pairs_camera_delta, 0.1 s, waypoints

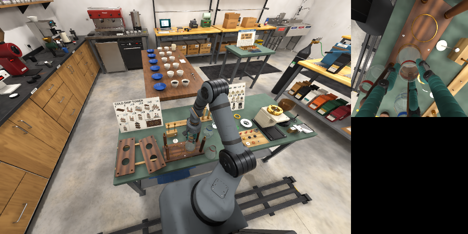R 125 172 919, 0 68 73, -100 -7 7, 47. Base. Camera 952, 0 -68 -73

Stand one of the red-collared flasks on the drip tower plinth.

position x=-1 y=+8 z=+7 rotation rx=-0.3 ry=-0.5 rz=+0.2 grip=-6
